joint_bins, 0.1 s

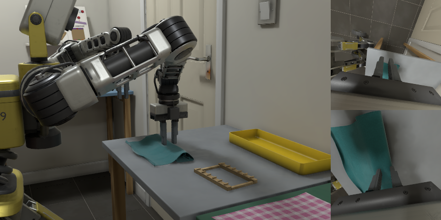R joints 115 3 -119 90 -62 66 -18, 413 30 28, 0 0 -100, 100 3 0, 24. L joints 116 65 -90 125 113 -102 -25, 325 242 151, 0 0 -100, 100 3 0, 14. Torso joints 235. Base. Camera -8 -978 347, 37 91 -20, 93 -38 -1

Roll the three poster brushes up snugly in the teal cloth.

125 126 128 116 129 132 120 55 128 128 128 128 128 128 128 32 128 128 128 128
